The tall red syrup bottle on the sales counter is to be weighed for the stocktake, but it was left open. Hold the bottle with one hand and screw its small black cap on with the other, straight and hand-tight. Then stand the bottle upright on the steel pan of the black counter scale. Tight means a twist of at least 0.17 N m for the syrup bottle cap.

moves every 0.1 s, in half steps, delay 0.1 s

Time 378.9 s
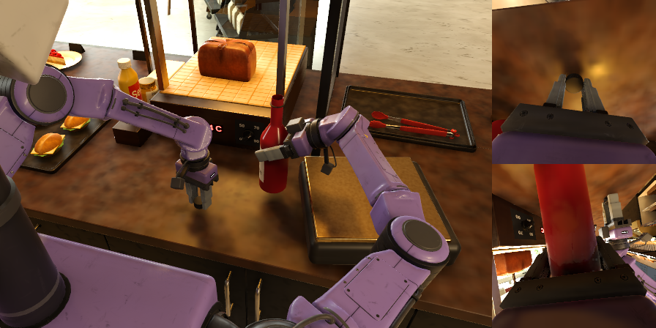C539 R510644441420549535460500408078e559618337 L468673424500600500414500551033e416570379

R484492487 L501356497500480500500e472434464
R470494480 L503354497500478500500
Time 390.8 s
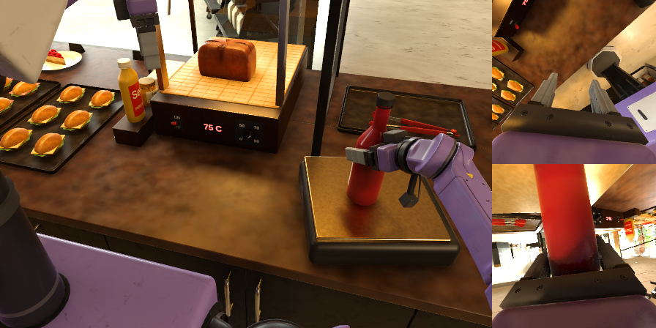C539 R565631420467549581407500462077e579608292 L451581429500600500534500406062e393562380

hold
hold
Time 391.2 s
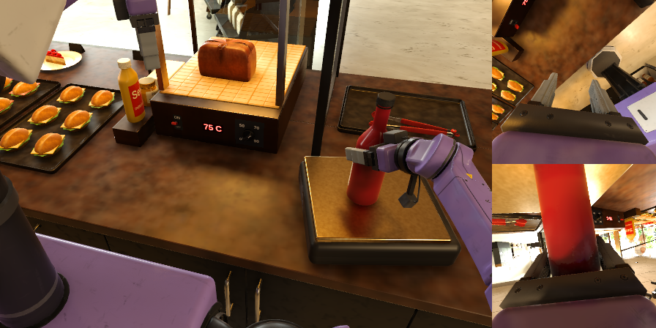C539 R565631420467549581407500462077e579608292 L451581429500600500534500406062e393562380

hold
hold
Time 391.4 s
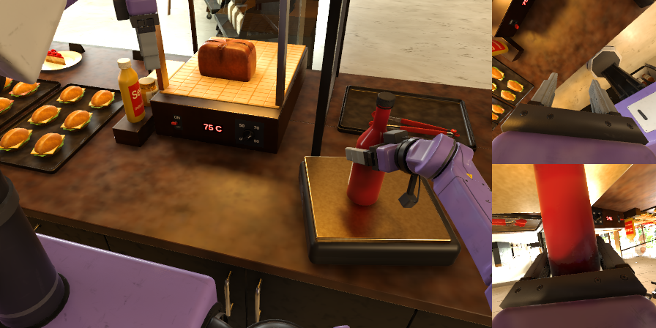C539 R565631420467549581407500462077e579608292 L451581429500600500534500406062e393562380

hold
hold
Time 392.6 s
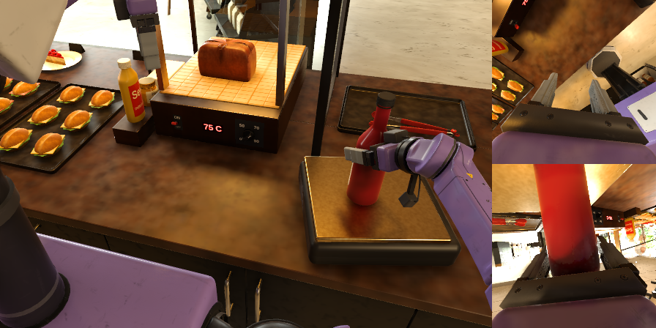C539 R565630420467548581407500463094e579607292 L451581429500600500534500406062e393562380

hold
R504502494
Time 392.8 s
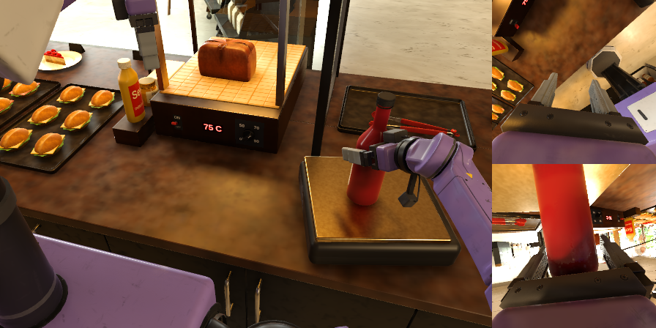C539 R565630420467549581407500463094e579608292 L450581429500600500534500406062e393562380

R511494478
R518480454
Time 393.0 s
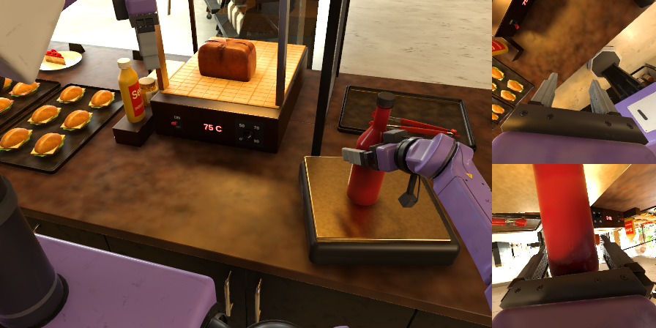C539 R565630419467549581407500463094e579607291 L451581429500600500534500406062e393562380

R528460426
R539444404
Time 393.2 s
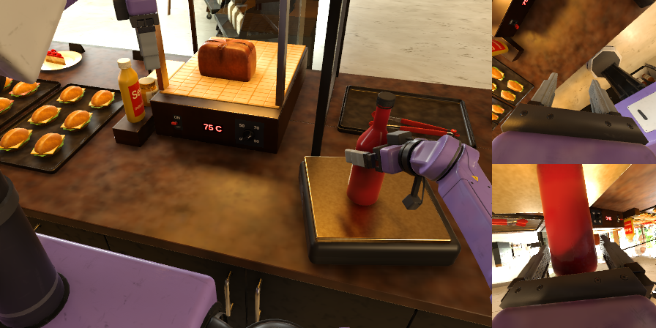C539 R567628415467549581407500463094e579607287 L450581429500600500534500406062e393562380

R545436393
R544436396
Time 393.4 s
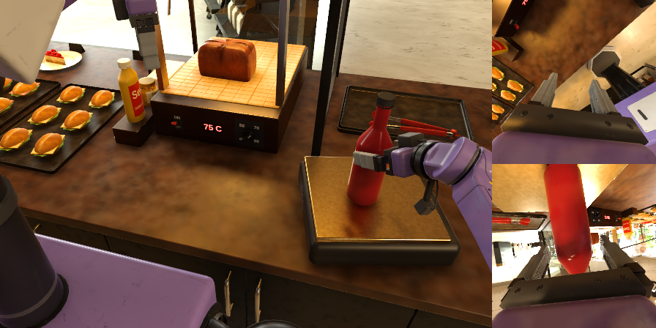C539 R570623407468549581407500463094e578606279 L450581429500600500534500406062e393562380

R538446409
R528458430
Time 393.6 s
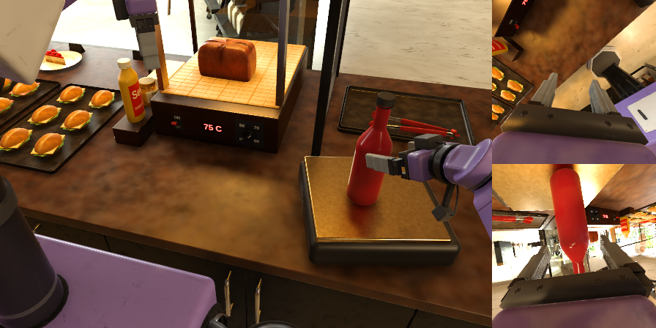C539 R573619399468548581407500463094e577605273 L451581429500600500534500406062e393562380

R516474459
hold
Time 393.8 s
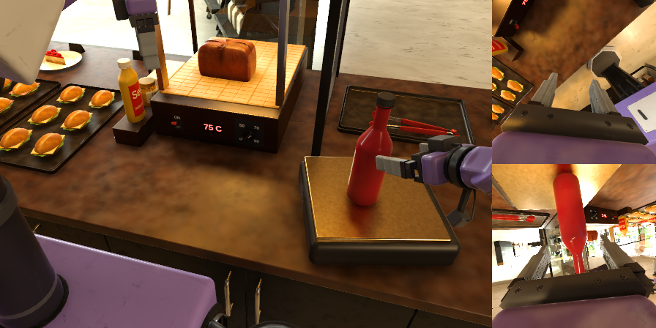C539 R575616394468549581407500463094e576605269 L450581429500600500534500406062e393562380

hold
hold
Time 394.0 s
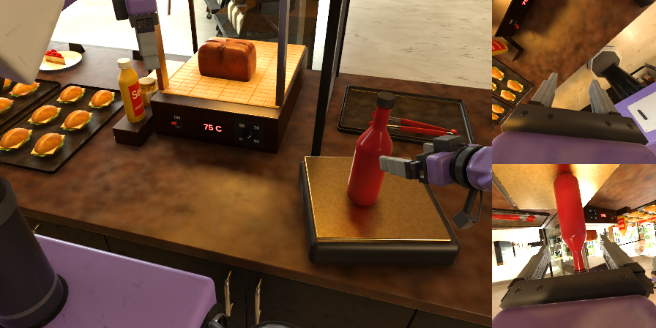C539 R575615394467549581407500463094e576605269 L450581429500600500534500406062e393562380

R500500500
hold
hold
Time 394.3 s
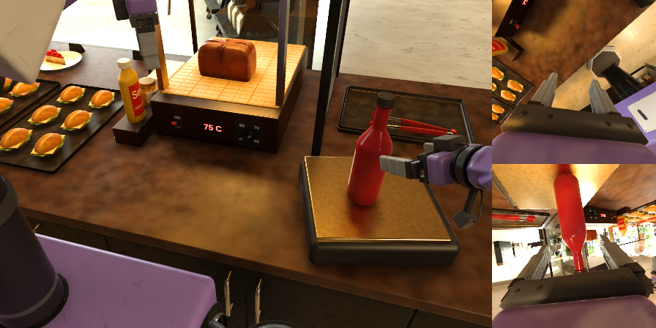C539 R575615394467549581407500463094e576605269 L450581429500600500534500406062e393562380

hold
R501502502
hold
R501502502
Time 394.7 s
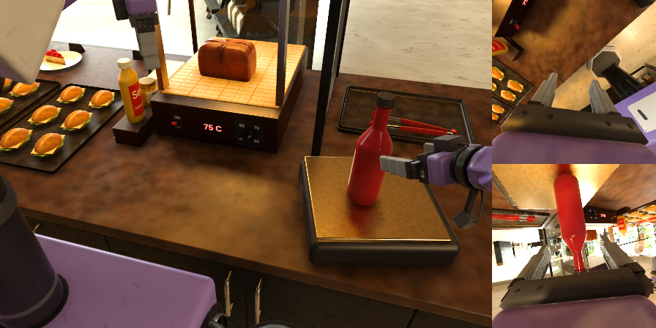C539 R575615394467549581407500463094e576605269 L450581429500600500534500406062e393562380

hold
hold
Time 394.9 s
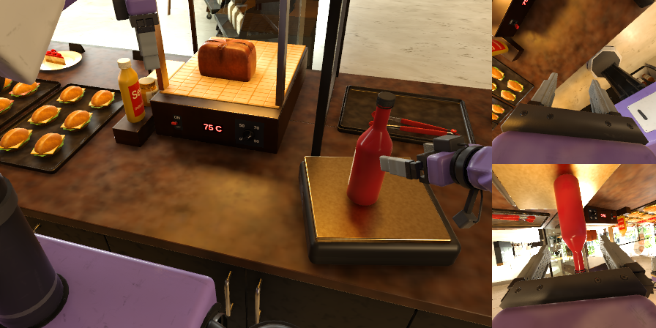C539 R576616394467549581407500462094e576605269 L450581429500600500534500406062e393562380

hold
hold
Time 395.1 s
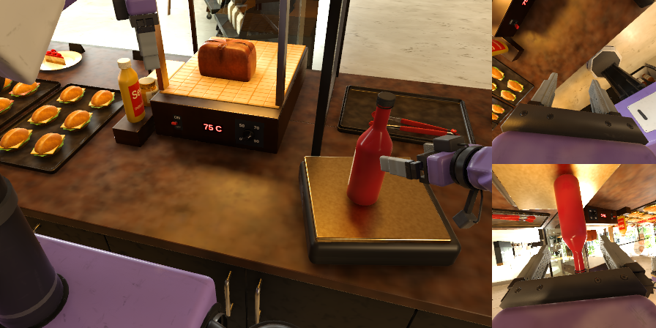C539 R576616394467549581407500462094e576605269 L450581429500600500534500406062e393562380

hold
hold
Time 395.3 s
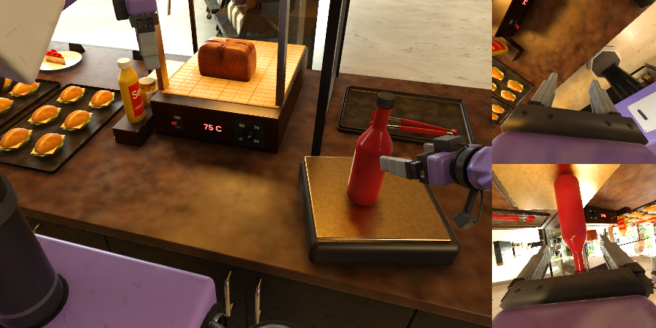C539 R576616394467549581407500463094e576605269 L450581429500600500534500406062e393562380

hold
hold
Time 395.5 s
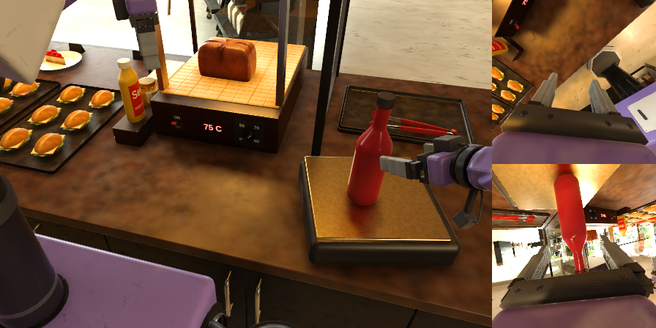C539 R576616394467549581407500463094e576605269 L450581429500600500534500406062e393562380

done
